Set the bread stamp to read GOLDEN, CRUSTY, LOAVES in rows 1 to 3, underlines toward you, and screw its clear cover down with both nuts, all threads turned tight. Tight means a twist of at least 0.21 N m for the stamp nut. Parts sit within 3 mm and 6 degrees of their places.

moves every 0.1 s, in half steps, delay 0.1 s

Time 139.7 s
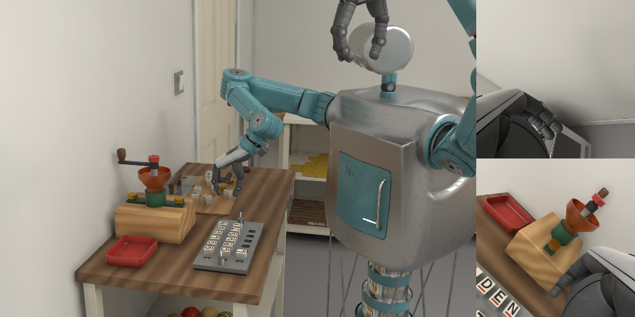C518 R490622573499600499401499516017t516524624i515570626m506543573e502560637 L551517445500600500588500547045t515483624i521423625m504423625e613527445

R430488586500494500500
R433496591500492500500
R440504594502492502500
R445510597502494502500
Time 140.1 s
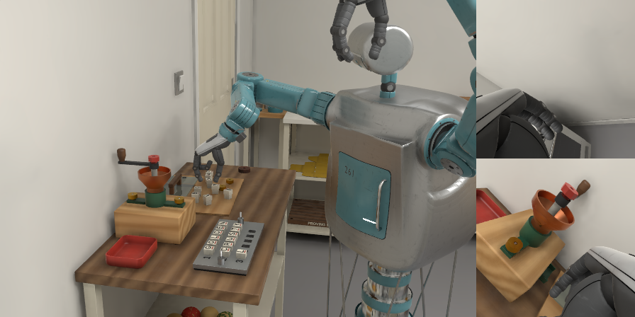C518 R477621590500600499401500511017t516524624i515570626m506543574e515567660 L551517446500600500588500547045t515483624i521423625m504423625e613527445

R452514602500494500500
R460518604500492500500
R471524606500492502500
R483532604500494502500e581544545
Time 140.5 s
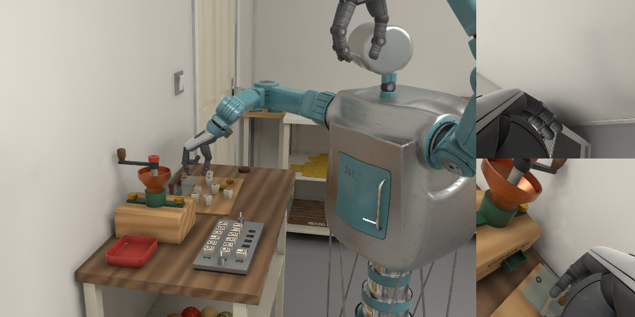C518 R468626615500600499400500505017t516524624i515570626m506543574e532576674 L551517445500600500588500547045t515483624i521423625m504423625e613527445

R493544595502494500500e577542537
R502550579502494500500e567538527
R507550552500494500500
R508546527500494500500
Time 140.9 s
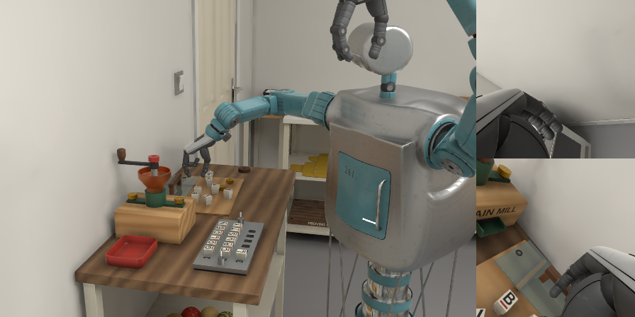C518 R469635628500600500400500502017t516524624i515570626m506543574e545583680 L551517446500600500588500547045t515483624i521423625m504423625e613527445

R502528510
hold
hold
hold
R502512500
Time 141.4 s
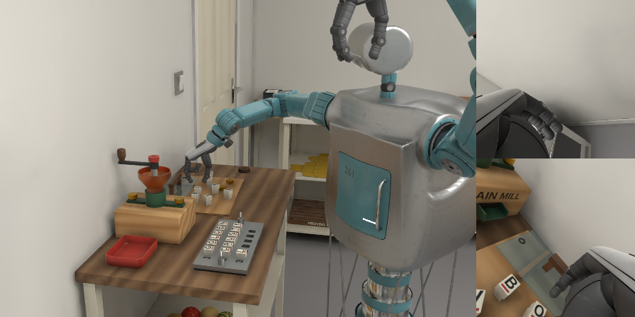C518 R469639630500600500400500500017t516524624i515570626m506543574e547584680 L551517445500600500588500547045t515483624i521423625m504423625e613527445

R502524500
R500530500
R500528500t500502500i500496500
R500520500t500504500i500494500
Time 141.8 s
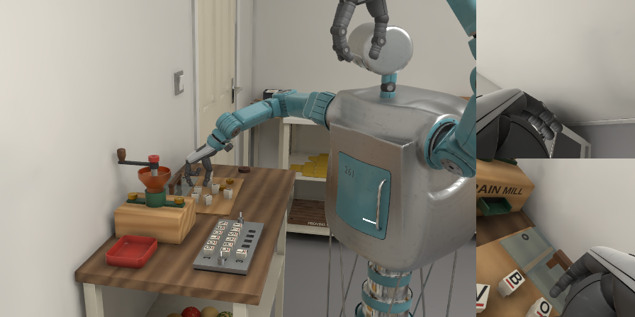C518 R469644630500600500400500500017t516525624i515569626m506543574e546583680 L551517445500600500588500547045t515483624i521423625m504423625e613527445

R500510500t500504500i500494500
R500504500t499504500i500494500
Rt500499500i500497499
R500502500t500504499i501494498m500500499
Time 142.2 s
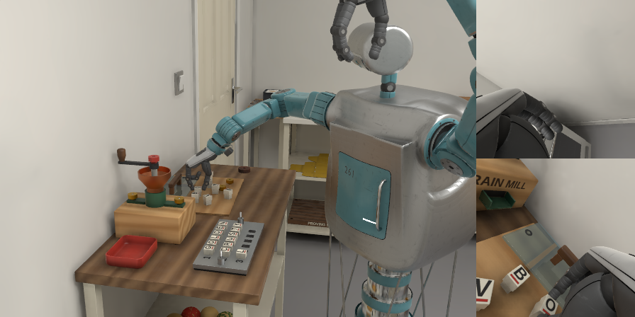C518 R469646630500600500400500500011t515528624i515564626m506543574e546583680 L551517445500600500588500547045t515483624i521423625m504423625e613527445

Rt501510498i502490497m500500497
Rt501514496i502488496
R500490500m500500497
R500470500i501487496m500500497
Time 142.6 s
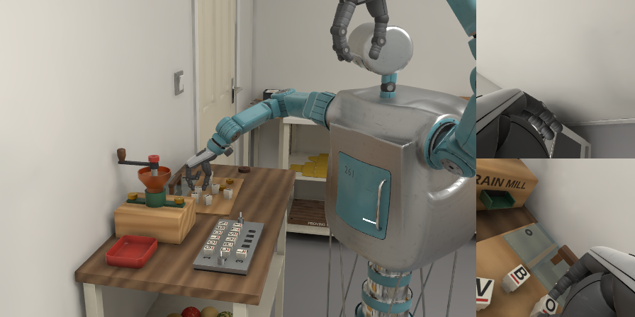C518 R469646630500600500400500500010t515529624i516562625m506543572e546583680 L551517445500600500588500547045t515483624i521423625m504423625e613527445

R502446491500502500500t501513497m500500497
R509428476m500500497
R518432449500504500500
R528452421500506500500m500500497
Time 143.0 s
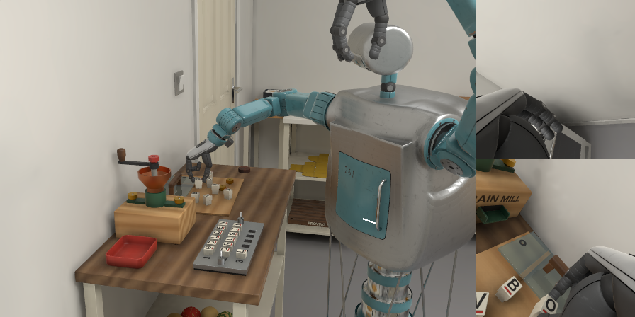C518 R470634626500600500400500501010t515529624i515562625m506544568e544582679 L551517446500600500588500547045t515483624i521423625m504423625e613527445

R535470401500506500500
R539484394500506500500m500500497
R539490394500506500500
R539494394500506498500
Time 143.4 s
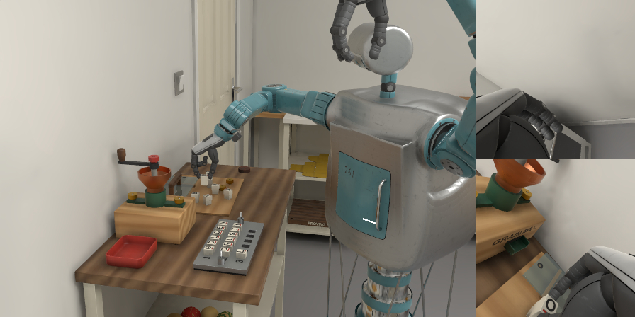C518 R479628603499600500400499506010t515529624i515562625m506544565e528575671 L551517445500600500588500547045t515483624i521423625m504423625e613527445

R539496394500506498500m500501498e400450411
R539498394500506498500
R537498394500506500500
R539502392500506500500
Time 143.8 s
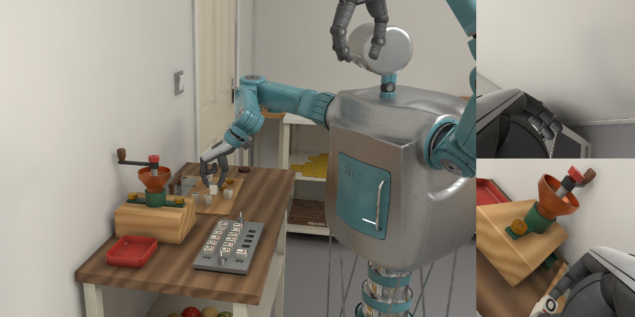C518 R487627581500600500401500511010t515529624i515562625m506545563e508565650 L551517445500600500588500547045t515483624i521423625m504423625e613527446

R539504392e439476362
R541504391500504498500e453482363
R539504394498506498500e470488363
R539508394498506498500e482496365
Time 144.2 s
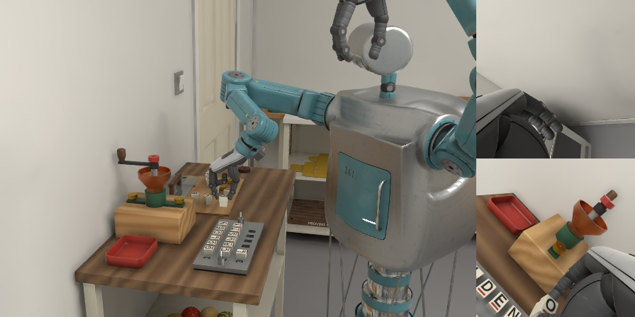C518 R494628561500600500401500514010t515529624i515562625m506545563e498561621 L551517445500600500588500547045t515483624i521423625m504423625e613527446

R539512394500506500500
R539518394500504500500
R535528403498504500500
R530544420498506500500
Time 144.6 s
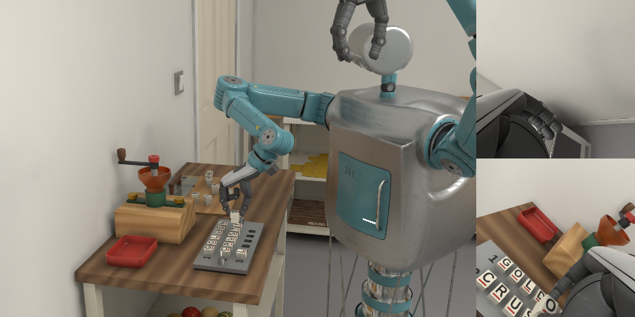C518 R503632536500600500402500519010t515529624i515562625m506545563e498564594 L551517445500600500588500547045t515483624i521423625m504423625e613527446

R522552446e514532432
R509550474500502500500
R501534494
R500518502
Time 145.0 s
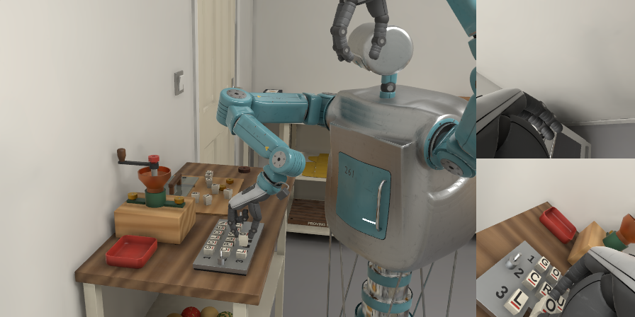C518 R506641529500600501402500521010t515529624i515562625m506545563e500570584 L551517445500600500588500547045t515483624i521423625m504423625e613527446

hold
hold
hold
R498500500498500500500
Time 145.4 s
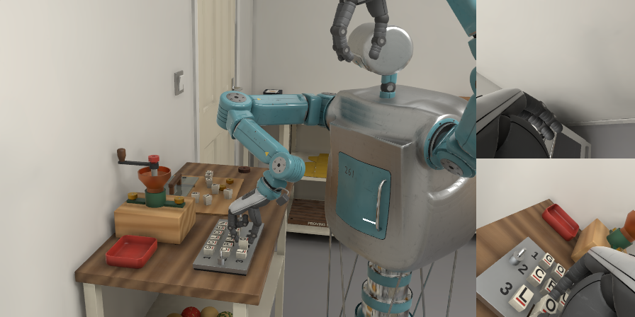C518 R506642529500600500402500521010t515529624i515562625m506545563e500571584 L551517445500600500588500547045t515483624i521423625m504423625e613527446

R498504498
R500510498498502498500
R502514500
R500510500
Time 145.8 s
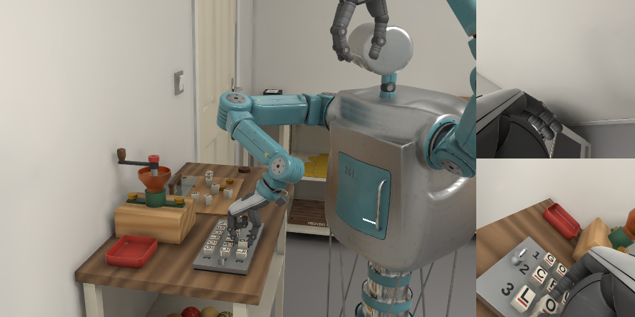C518 R506644529501600499402501522010t515529624i515562625m506545563e499572585 L551517445500600500588500547045t515483624i521423625m504423625e613527445

hold
R500500500
hold
hold
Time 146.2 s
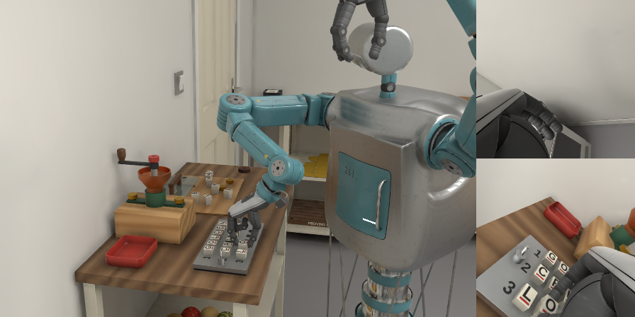C518 R506644529501600499402501522010t515529624i515562625m506545563e499572585 L551517445500600500588500547045t515483624i521423625m504423625e613527446

R500508500
R500516500
R500514500
R500508500t501510497i501491497
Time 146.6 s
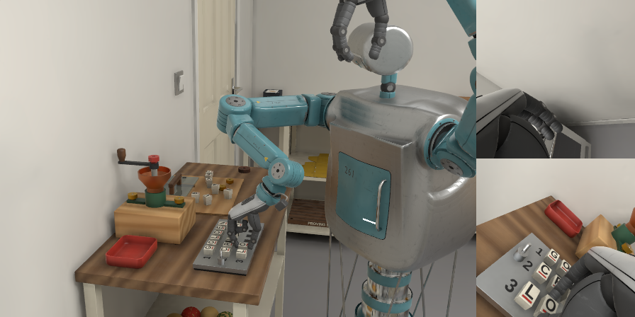C518 R506647529500600499402501522010t515529624i515562625m506545563e500574584 L551517445500600500588500547045t515483624i521423625m504423625e613527446

R500504500t500503499i500497499
Rt500499500i500501500
Rt500499500i500501500
Rt500498500i500502500
R502498500t500498500i500502500
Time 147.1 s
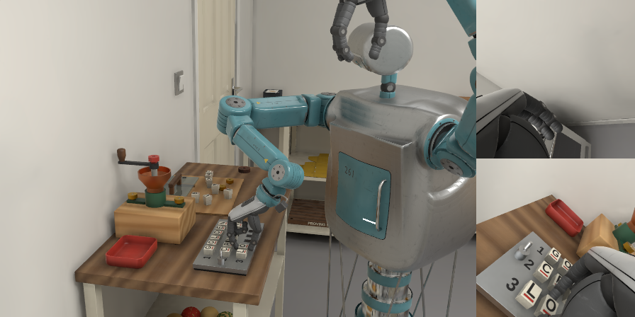C518 R506647529500600499402501522013t515527624i515565625m506545563e500574584 L551517445500600500588500547045t515483624i521423625m504423625e613527446

R502496500t500496500i500503500
R502492500t500498500i500504500m500500502
R500486500m500499506
R498472502m500500507
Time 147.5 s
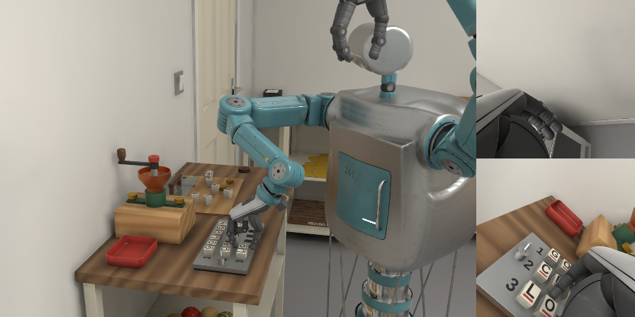C518 R506645529501600499402501522018t515524624i515569625m506544567e500573584 L551517445500600500588500547045t515483624i521423625m504423625e613527446

R497458507m500500506
R487448525m500501504e494460530
R476446550m500500502
R465454577m500500502
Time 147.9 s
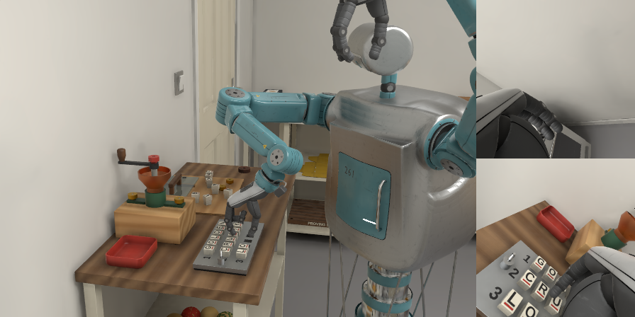C518 R504635534500600498402501522019t515524624i515570625m507544571e498566592 L551517445500600500588500547045t515483624i521423625m504423625e613527446

R460468594
R460480602m500500502e496484617
R462488604500506502500e505486613
R467492605502518502500
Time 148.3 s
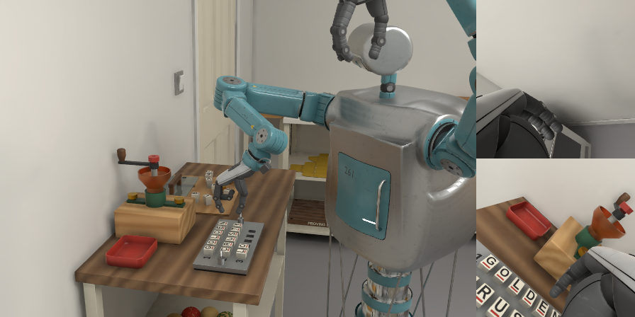C518 R495630555500600498403500523018t515524624i515570625m507544573e497562616 L551517445500600500588500547045t515483624i521423625m504423625e613527445

R467496605502528500500
R469498605502532500500
R469498607502534500500
R471498608502536500500e535506589
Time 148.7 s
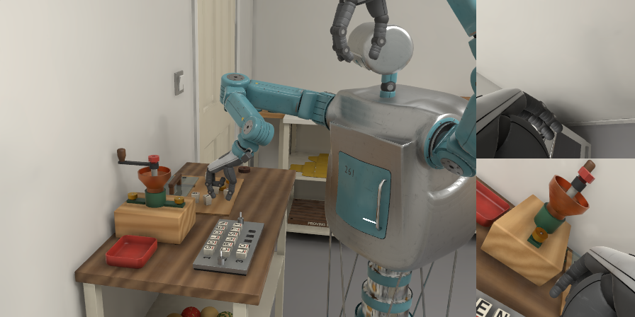C518 R488629580500600499412501547018t515524624i515570625m507544573e501564637 L551517445500600500588500547045t515483624i521423625m504423625e613527445

R473500608500534500500
R475502607500534500500
R476504609502534502500
R478504609502534502500
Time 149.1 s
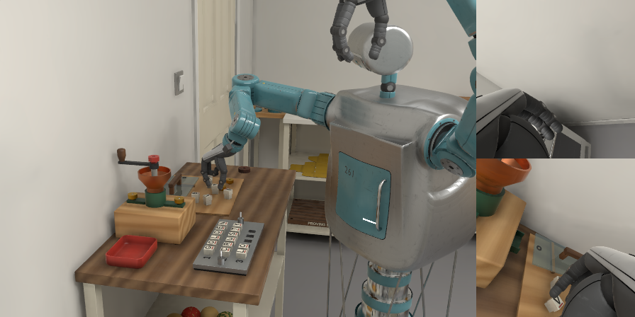C518 R483630600500600499424501565018t515524624i515570625m507544573e511568655 L551517445500600500588500547045t515483624i521423625m504423625e613527445

R480504608502534500500
R482506610502534500500
R482508610502534500500
R486510609500534500500
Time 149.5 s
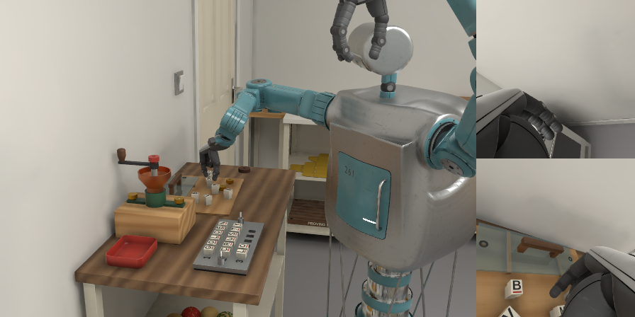C518 R479631626500600499445501583018t515524624i515570625m507544573e524574669 L551517445500600500588500547045t515483624i521423625m504423625e613527445

R488512609500534502500
R491518602502534502500
R494522591502534500500
R497528566502534500500
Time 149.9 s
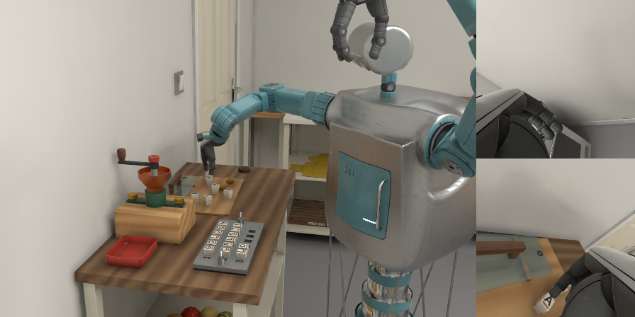C518 R477635645500600499464501593018t515524624i515570625m507544573e535577675 L551517445500600500588500547045t515483624i521423625m504423625e613527445

R500528539502532500500
R499518516502520500500
hold
hold
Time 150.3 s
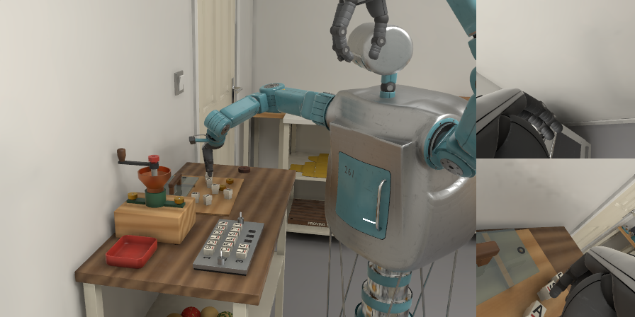C518 R477638650500600500479500598018t515524624i515570625m507544573e534577675 L551517445500600500588500547045t515483624i521423625m504423625e613527445

hold
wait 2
R500502498
hold
R500500498
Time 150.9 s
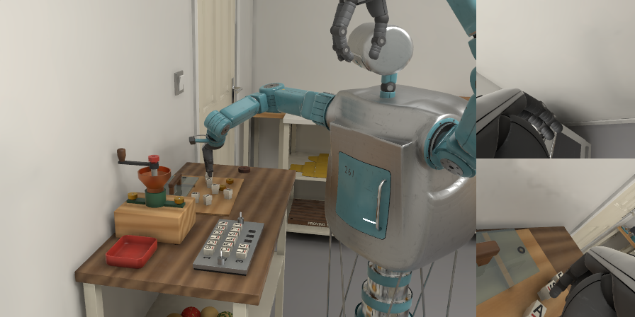C518 R477639650500600500479500598018t515524624i515570625m507544573e534577675 L551517445500600500588500547045t515483624i521423625m504423625e613527445

hold
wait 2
R500514502498502500500
R501526504
R501530504
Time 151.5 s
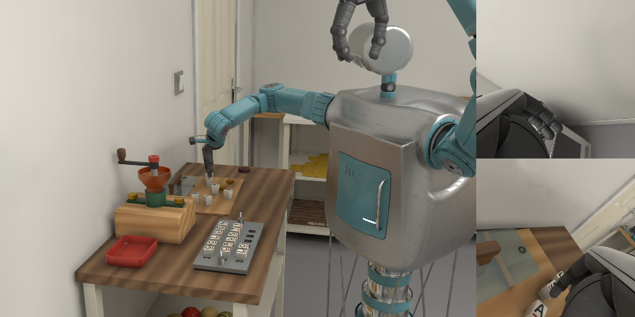C518 R477640650500600500480500598018t515524624i515570625m507544573e534577675 L551517445500600500588500547045t515483624i521423625m504423625e613527445

R500528502t500502500i500497500
R500520500t500505500i500495500
R500512500i500495500
Rt500504500i500495500
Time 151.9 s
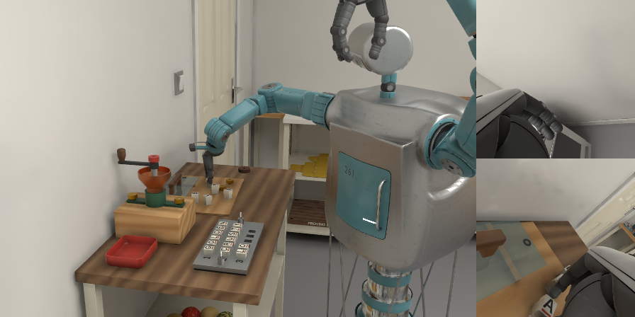C518 R477646650500600500480500598013t515528624i515566626m507544573e533577674 L551517445500600500588500547045t515483624i521423625m504423625e613527445

Rt500504500i500495500
Rt500502499i500496499
Rt501507498i501492497m500499498
Rt501512497i502488496m500500497
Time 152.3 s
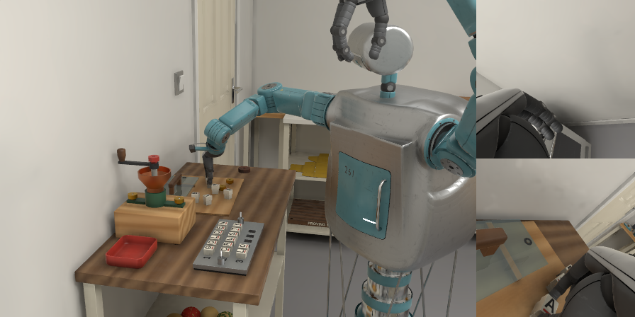C518 R477646650500600500480500598010t515528624i515563625m507544573e533577674 L551517445500600500588500547045t515483624i521423625m504423625e613527445

Rt501513497m500500497
Rt501514497i502489497m500500497
R500500502m500500497
Ri502488496m500500497
hold
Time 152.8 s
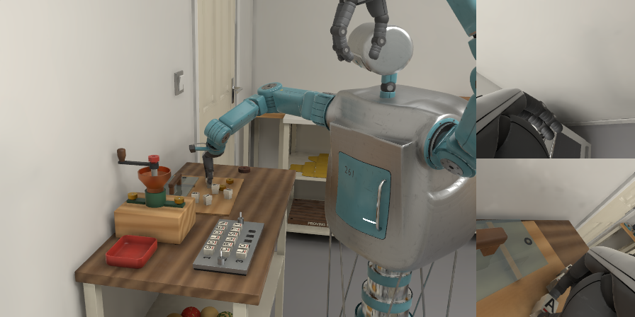C518 R477646651500600500480500598009t515530624i516563625m507544568e533577674 L551517445500600500588500547045t515483624i521423625m504423625e613527445

Rt501512496m500500497
hold
hold
R500480500m500500497
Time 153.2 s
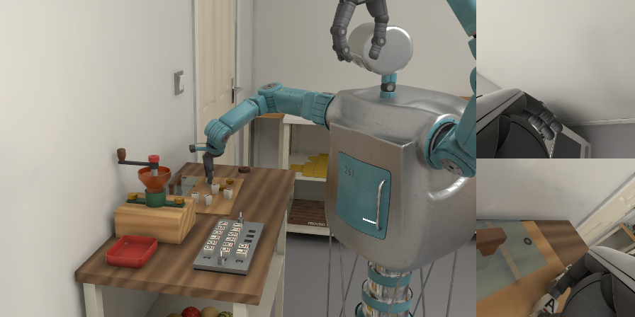C518 R477646651500600500480500598010t515529624i516563625m507544565e533577674 L551517445500600500588500547045t515483624i521423625m504423625e613527445

R502456498
R505436485500494500500
R509430465500484500500
R517442433500478500500
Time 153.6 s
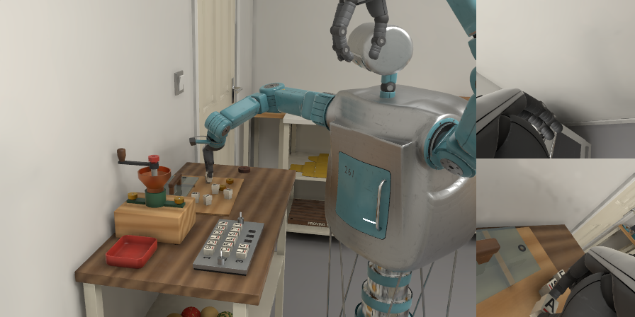C518 R478636648500600499477501597010t515529624i516563625m507544563e535577675 L551517446500600500588500547045t515483624i521423625m504423625e613527445

R524462407502474500500
R527478394502470500500
R529488392500470500500
R531492392498470498500
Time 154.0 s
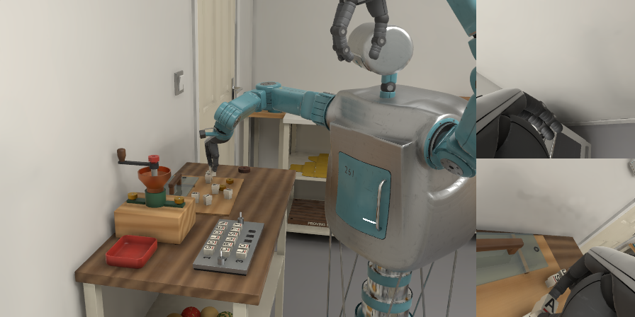C518 R484628626499600500455499589010t515529624i516563625m507544563e525574669 L551517445500600500588500547045t515483624i521423625m504423625e613527445

R531494392500472498500e433474442
R529496392500472500500e430468429
R529498392500470500500e433474422
R529500392500470498500e437476413
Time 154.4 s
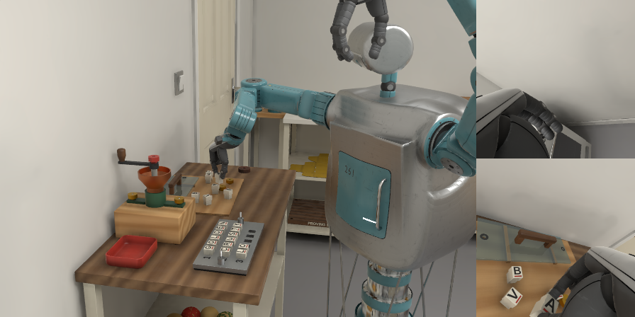C518 R489627606499600500440499580010t515529624i516563625m507544563e511569654 L551517445500600500588500547045t515483624i521423625m504423625e612528446

R528500390498470498500e444460397
R531500392498472498500e453450391
R531502392500472500500e460452388
R529504392500470500500e472460383
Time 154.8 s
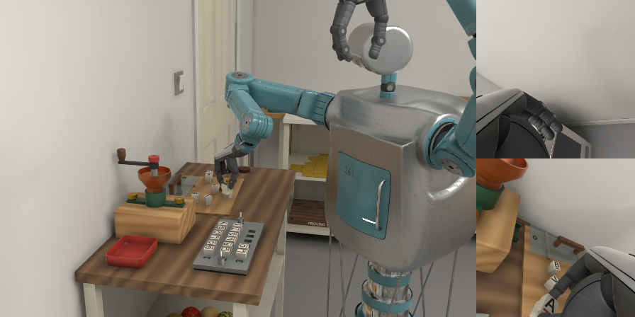C518 R496627580500600500422499563010t515529624i516563625m507544563e500560631 L551517445500600500588500547045t515483624i521423625m504423625e613527445

R529506392500470498500e481472390
R529506392498472498500
R529508392498470500500
R529514392498470500500
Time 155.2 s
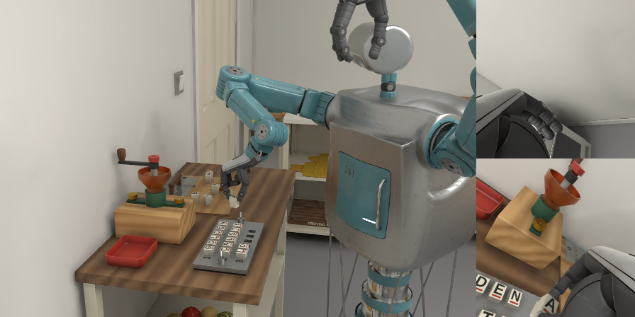C518 R503629557500600500411500545010t515529624i516563625m507544563e498557608 L551517445500600500588500547045t515483624i521423625m504423625e613527445

R527522394498470500500e507510405
R524536409500470500500
R520548430500472500500
R510550461498482498500
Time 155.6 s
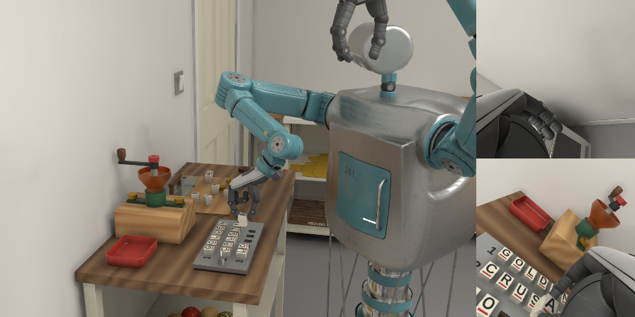C518 R507634540500600501404499527010t515529624i516563625m507544563e499561590 L551517445500600500588500547045t515483624i521423625m504423625e613527445

R503544485498492498500
R500526498
hold
hold
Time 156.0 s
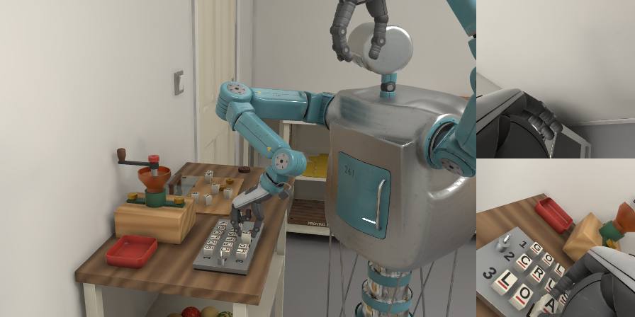C518 R508642536500600500402500521010t515529624i516563625m507544563e499565588 L551517445500600500588500547045t515483624i521423625m504423625e613527445

hold
hold
R498504500500502500500
R498508500
R498514500500502500500
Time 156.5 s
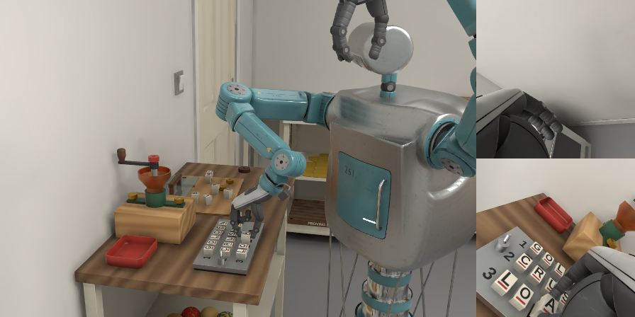C518 R508643536500600500402500522010t515529624i516563625m507544563e499566588 L551517445500600500588500547045t515483624i521423625m504423625e613527445

R500514500
R500510500
hold
hold
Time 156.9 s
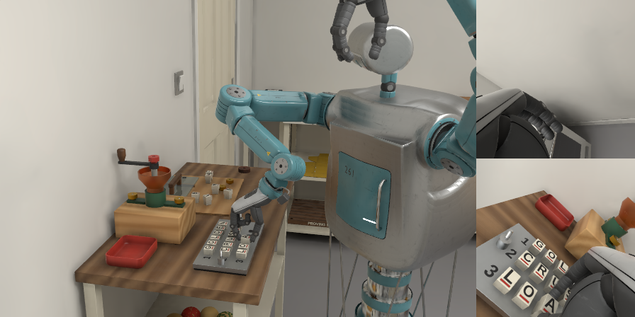C518 R508645536500600500403500523010t515529624i516563625m507544563e499567587 L551517445500600500588500547045t515483624i521423625m504423625e613527445

hold
R500508500
R500516500
R500514500
R500508500t502510498i501491498m500501500
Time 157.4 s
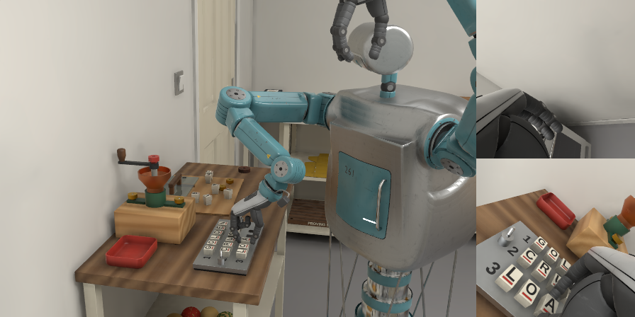C518 R508647536500600500403500523010t515529624i516563625m507544563e499569587 L551517445500600500588500547045t515483624i521423625m504423625e613527445

Rt500503499i500497499m500501500
Rt500499500i500501500m500499500
Rt500499500i500501500m500499500
Rt500498500i500501500
R502500500t500498500i500502500
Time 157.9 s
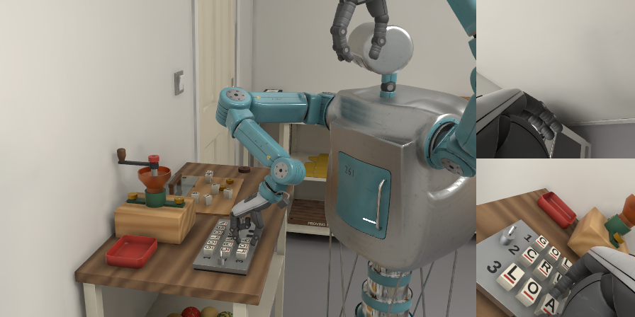C518 R508647536500600500403500523013t515527624i515565625m507544563e499569587 L551517445500600500588500547045t515483624i521423625m504423625e613527445

R502498500t500497500i500503500e501492496
R502492500t500498500
R500484500m500500503
R498470500500498500500i500501500m500500505
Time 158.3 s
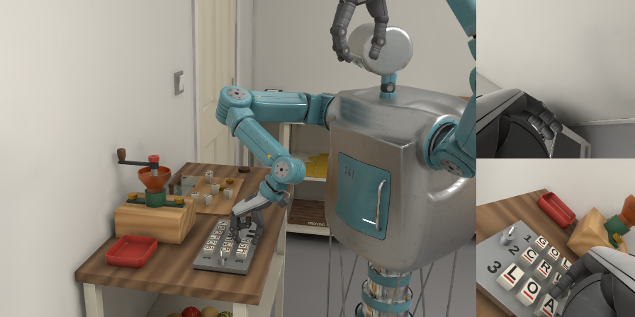C518 R508646536500600500403500523016t515525624i515568625m507544563e499567587 L551517445500600500588500547045t515483624i521423625m504423625e613527446

R496454503500494500500i500501500m500500506
R488436513500488500500m499500506
R475422528500480500500m499500506
R457428550500476500500m500500502e496444601
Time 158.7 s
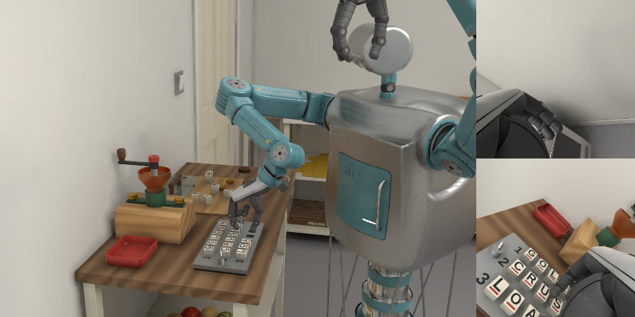C518 R505633539500600500401500514017t515525624i515569625m506543571e498559595 L551517445500600500588500547045t515483624i521423625m504423625e613527446

R445440571500476500500m500500502e502454628
R442458586500476500500m500500502
R444472593500476500500
R447480597500476502500
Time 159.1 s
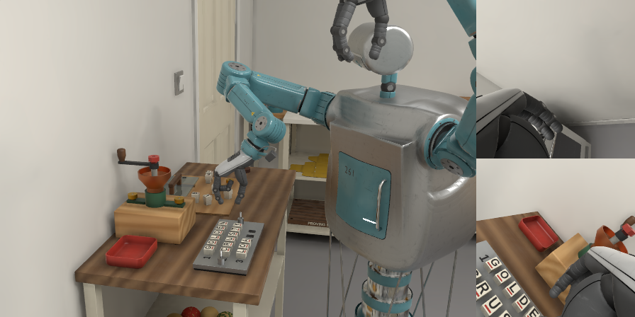C518 R494623556500600499400500496017t515525624i515569625m506543574e500554625 L551517445500600500588500547045t515483624i521423625m504423625e613527445

R450486602500476502500e551526655
R454492605502474500500e567536647
R459498609502474500500e580556641
R465504609500476500500
